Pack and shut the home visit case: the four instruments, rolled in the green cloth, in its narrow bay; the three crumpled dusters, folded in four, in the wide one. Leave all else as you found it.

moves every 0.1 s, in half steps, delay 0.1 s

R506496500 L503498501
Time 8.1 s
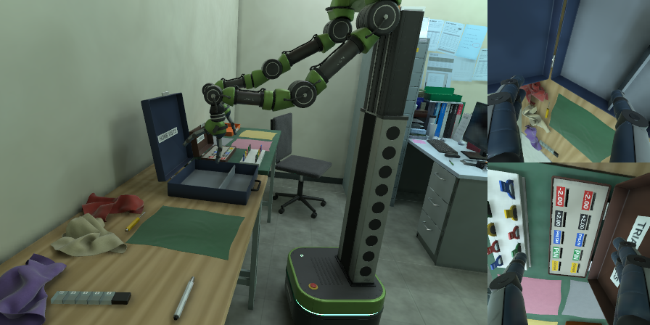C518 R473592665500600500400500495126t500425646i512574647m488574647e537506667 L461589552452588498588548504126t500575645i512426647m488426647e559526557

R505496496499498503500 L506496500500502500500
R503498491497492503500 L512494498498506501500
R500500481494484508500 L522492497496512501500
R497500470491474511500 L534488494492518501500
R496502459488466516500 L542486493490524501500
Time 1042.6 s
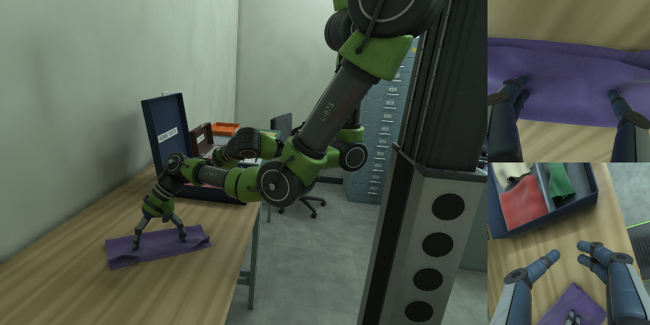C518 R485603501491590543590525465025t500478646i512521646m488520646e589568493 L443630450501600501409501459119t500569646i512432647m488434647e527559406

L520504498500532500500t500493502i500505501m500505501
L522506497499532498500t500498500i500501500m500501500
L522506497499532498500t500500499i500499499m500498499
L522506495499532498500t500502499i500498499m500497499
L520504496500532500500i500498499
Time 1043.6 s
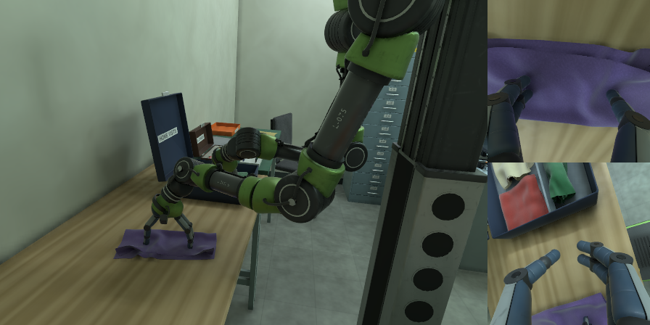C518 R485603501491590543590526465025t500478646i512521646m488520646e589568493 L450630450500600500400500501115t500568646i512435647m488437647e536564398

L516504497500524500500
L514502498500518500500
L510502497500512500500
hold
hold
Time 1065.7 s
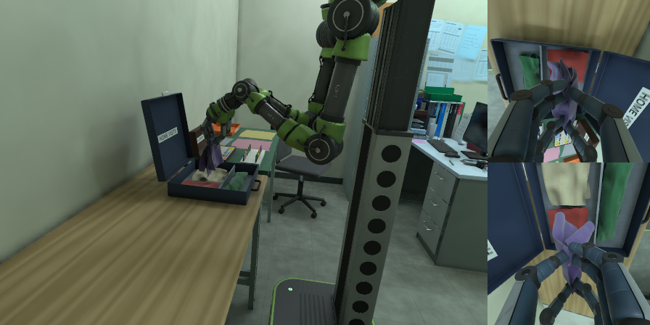C518 R474574561472596494595527486000t500493644i512508644m488507647e581561588 L471574541475596514405473514000t500507643i512489644m488491647e568561488

R503498503 L503498503
hold
hold
hold
hold
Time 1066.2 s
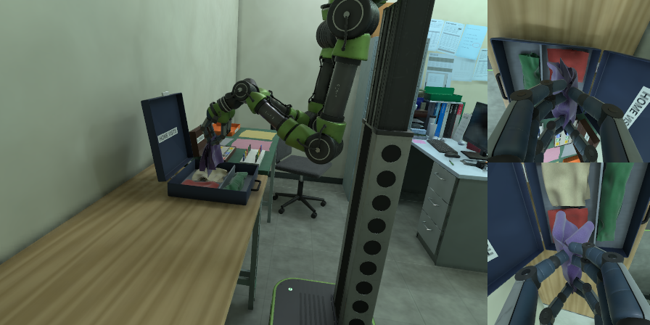C518 R474574561472596494595527486000t500493644i512508644m488507647e581561588 L471574541475596514405473514000t500507643i512489644m488491647e568561488

hold
hold
hold
hold
hold
R503502501499500498500 L502502499499500498500
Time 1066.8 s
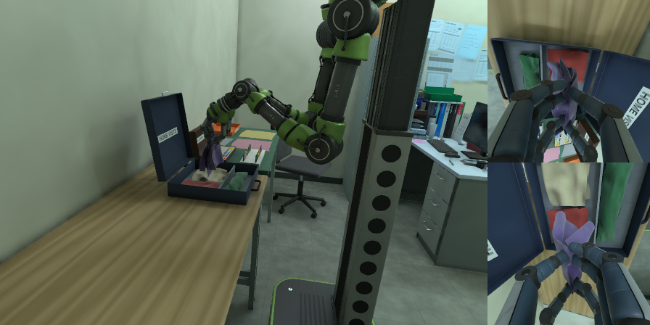C518 R474574561472596494595527486000t500493644i512508644m488507647e581561588 L471574541475596514405473514000t500507643i512489644m488491647e568561488

R505504503499500496500 L504504501501500496500
R507510502498500492500 L507510502499500490500
R508514504498500486500 L509514501498500486500
R509522503498500482500 L509520501496500482500
R510524505497500478500 L511526503497502478500
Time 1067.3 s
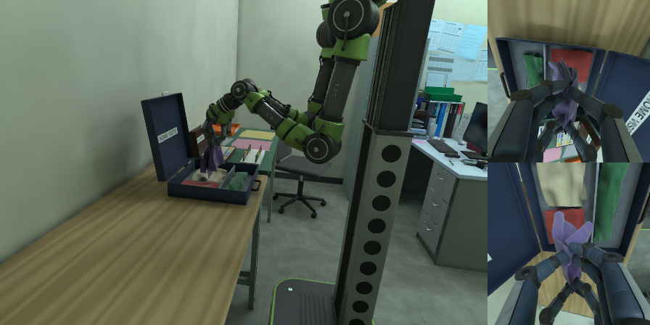C518 R475576562477597493596522485000t500493644i512508644m488507647e580561588 L472576542480597513403478514000t500507643i512488644m488491647e567561489

R512528505497500478500 L511528503497502478500
R512528505497502476500 L512528505497502476500
R514530504497502476500 L513530502497500476500
R512530505497500476500 L511530503497500476500
R511532503497500476500 L511532501497500476500
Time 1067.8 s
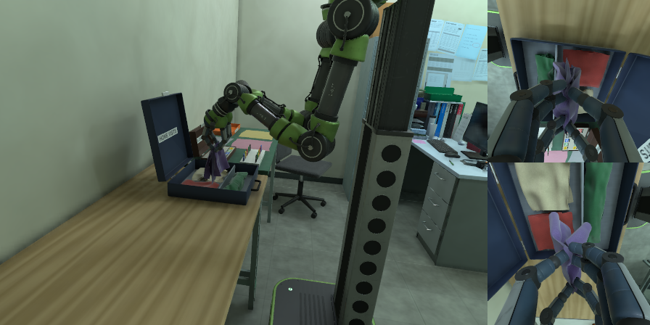C518 R477582562493599491599506484000t500493644i512508644m488507647e576560587 L474582542496599511401494515000t500507643i512488644m488491647e562560491

R511532501497500476500 L511532501495500477500
R510530499495500478500 L510530499495500478500
R510526499496500480500 L510526497496500480500
R508520499497500484500 L508520498497500484500
R506512500499500490500t500526483 L506514498499500490500
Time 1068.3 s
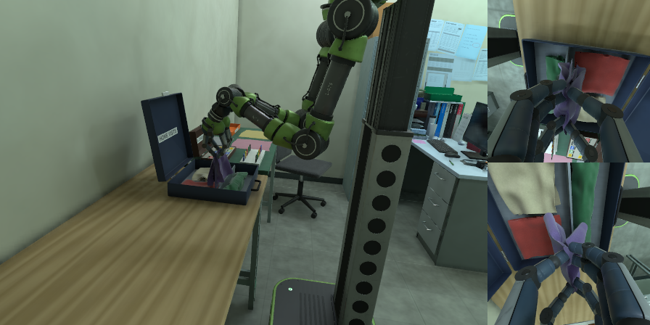C518 R479588562508599488598490485000t500493644i512508644m488507647e572559587 L476588542512599508402510515000t500506643i512488644m488491647e558559493

R504506501
hold
hold
R503500501
hold
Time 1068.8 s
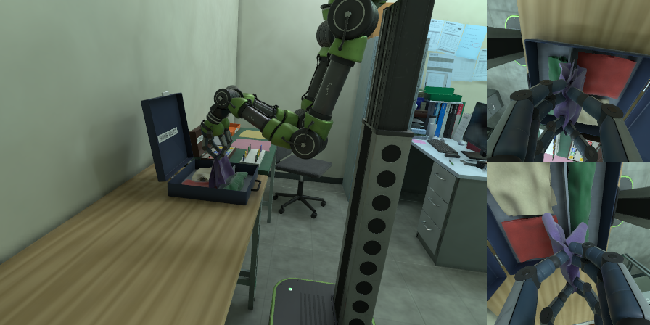C518 R480590562512599488598486485000t500493644i512508644m488507647e570559586 L476590542515599508402514515000t500506643i512488644m488491647e557559494

L502498499500500500500
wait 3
R500500500 L500500500
R497502499 L497502499
R493506498 L493506498
R489510497 L489510497
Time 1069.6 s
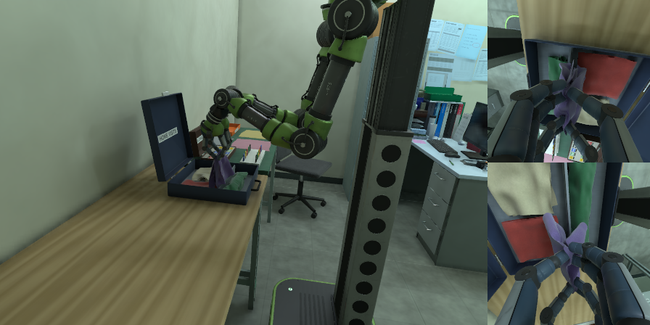C518 R479590562512599488598486485000t500493644i512508644m488507647e570558586 L476590542515599508402514515000t500506643i512488644m488491647e557559494

R483514499 L482512497
R477514501 L477514499
R471514503 L471514501
R468514504 L467514502
R466514505 L468516504
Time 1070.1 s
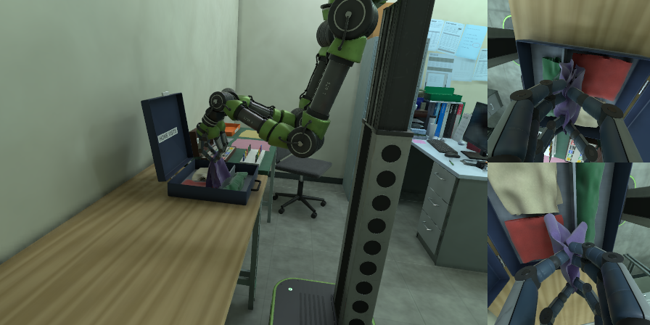C518 R475593562512599488598486485000t500493644i512508644m488507647e567558586 L472593542515599508402514515000t500506643i512488644m488491647e554558495

R466516506 L466516505
R466516506 L466516505
R468518506 L468516504
R468518506 L468518504501500502500
R468520506 L468520504
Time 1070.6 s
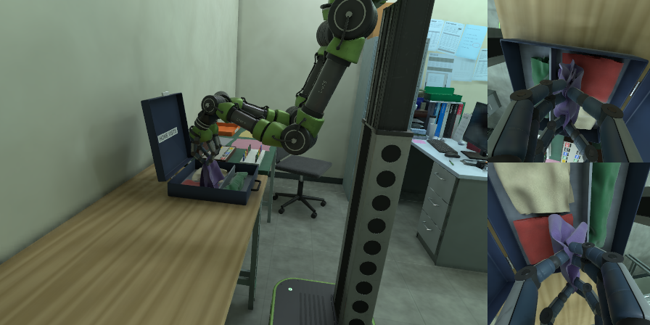C518 R467597563512599488598486485000t500493644i512508644m488507647e562556585 L464597543515599508402514515000t500506643i512488644m488491647e549557497

R468522506501500502500 L470522503
R470522505 L470522505501500502500
R470524505501500504500 L470524505501500504500
R472524505 L470524505
R473524507499500504500 L472524505
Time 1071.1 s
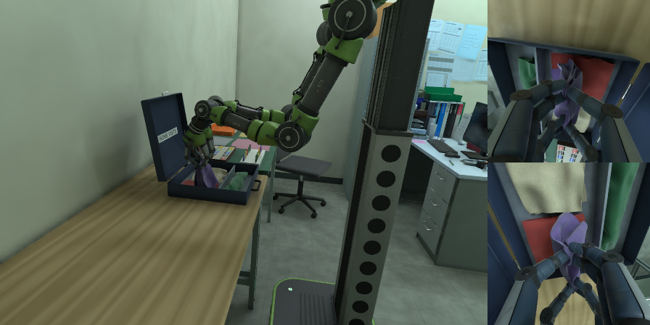C518 R461602564511599488598487485000t500493644i512508644m488507647e557554585 L458602544514599508402513515000t500506643i512488644m488491647e545555499

R475526506 L474526504499500504500
R475528506499500504500 L476528503
R476528503 L476528503499500504500
R477530505501500504500 L476528503501500504500
R478530505501500504500 L478530503501500504500
